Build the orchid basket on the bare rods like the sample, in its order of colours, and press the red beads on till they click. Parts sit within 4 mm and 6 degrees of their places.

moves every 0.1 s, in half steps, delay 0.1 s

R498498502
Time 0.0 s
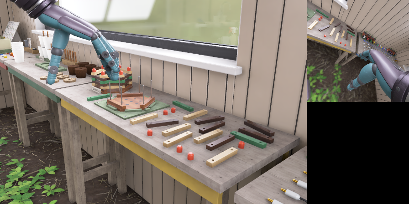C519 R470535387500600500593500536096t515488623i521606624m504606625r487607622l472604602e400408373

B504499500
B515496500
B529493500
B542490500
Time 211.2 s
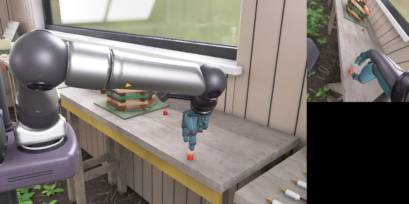C519 R531595432500600501495499600031t515524624i523570625m506570625r490540566l478539560e457525371

hold
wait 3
R496498504
hold
hold
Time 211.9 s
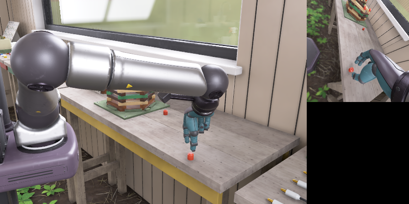C519 R532595431500600500495500600031t515524624i523570625m506570625r490540566l478539560e457525371

hold
R498518502
R498536502
R498548502
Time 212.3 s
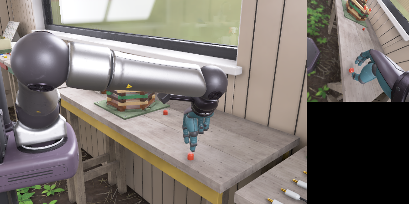C519 R532597432500600500495500600031t515524624i523570625m506570625r490540566l478539560e457525371

R498546500
R498530500
hold
hold
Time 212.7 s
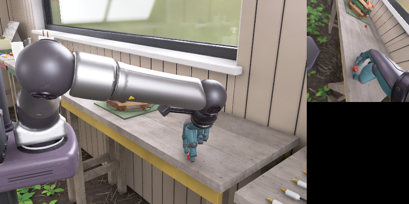C519 R532604432500600500495500600031t515524624i523570625m506570625r490540566l478539560e459528370

hold
Rt501508500i498497500m498496501
Rt500509500i499495500m498495500
Rt500509500m498495500
Rt501510499i500494499m499494498
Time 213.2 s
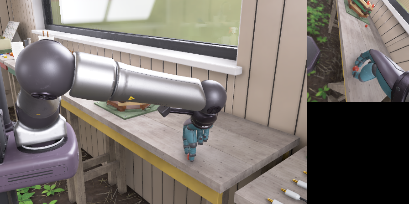C519 R532604432500600500495500600021t515531624i522566625m504566625r490540566l478539560e459529370

Rt502511498i500494498m500494498
Rt502511498i499494499m500494499
Rt501513497m500495499
Rt501514496m500495499
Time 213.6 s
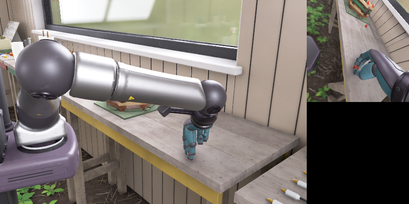C519 R532604432500600500495500600010t517537624i522564625m504561624r490540566l478539560e459529370

Rt500514495m500494498
Rt499514495i500493498
hold
hold
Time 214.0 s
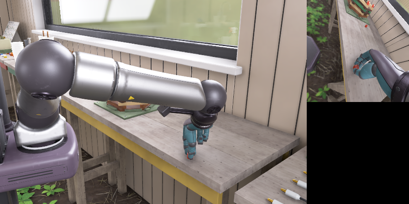C519 R532604432500600500495500600009t516539624i522564626m503561625r490540566l478539560e459529370

R498478500
R496456504
R492434525
R481430551
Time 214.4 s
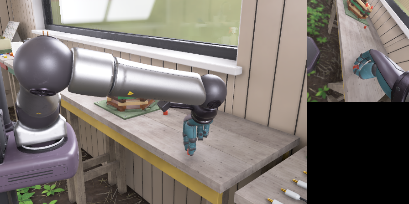C519 R531599432500600500495500600009t516539624i523564625m503561625r490540566l478539560e458527371

R474438584
R467452604
R464460615
R462462619502500500500e514468535
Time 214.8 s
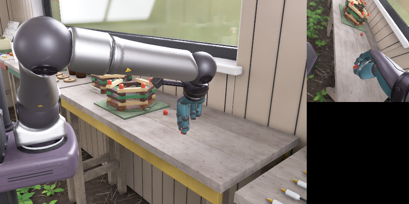C519 R527589447500600500495500600009t516539624i523564625m503561625r490540566l478539560e457519376

R462464619e517470537
R462464619e519468543
R462464619502500500500e519464551
R462464617e520466555
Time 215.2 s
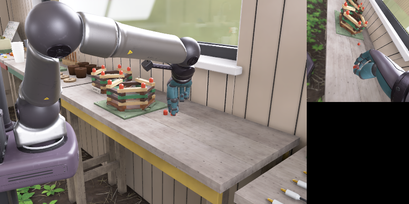C519 R521583468500600500495500600009t516539624i523564625m503561625r490540566l478539560e460513383

R462464617e520466559
R462464617502500500500e520468563
R462466619e523468567
R462468619e523472569
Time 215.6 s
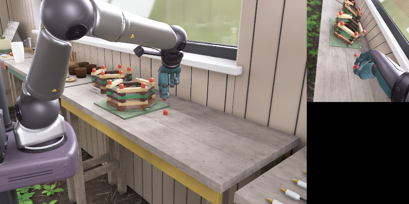C519 R514576489500600501495499600009t516539624i523564625m503561625r490540566l478539560e464506394

R462474619502500500500e523474573
R462478619e523478577
R462484621e525480580
R462486621504500500500e526484584
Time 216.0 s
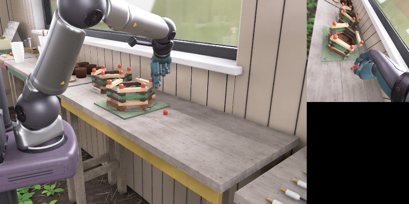C519 R507572513499600501495499600009t516539624i523564625m503561625r490540566l478539560e469501411

R460492621e526488586
R460496621
R460498621502500500500
R462498621
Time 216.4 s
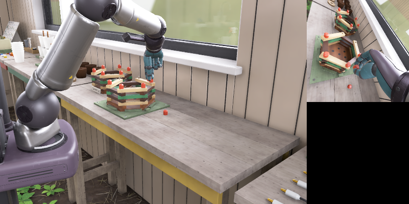C519 R501571533499600502495498600009t516539624i523564625m503561625r490540566l478539560e472499423

R462498619
R462498619
R462498617
R463500609502500500500
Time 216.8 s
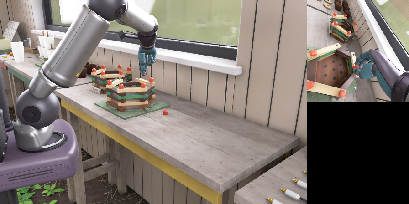C519 R494571554499600502495498600009t516539624i523564625m503561625r490540566l478539560e476500440

R472506584
R482512555
R490510527
hold
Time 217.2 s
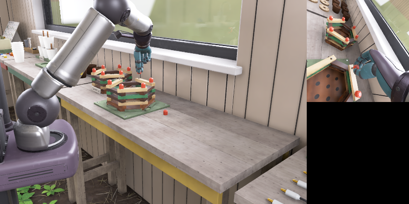C519 R490573569499600503495497600009t516539624i523564625m503561625r490540566l478539560e477503455

hold
R500498496502500500500
hold
hold
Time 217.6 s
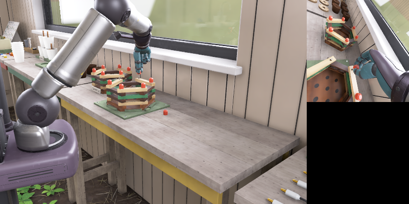C519 R489573570499600503495497600009t516539624i523564625m503561625r490540566l478539560e477503456

hold
hold
R500498496
R500498494
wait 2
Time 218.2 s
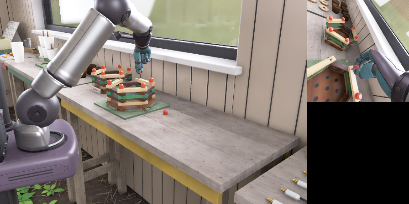C519 R490573569499600504495496600009t516539624i523564625m503561625r490540566l478539560e477503455

hold
R500508498
R498520498500500498500
R498528498
R498526498
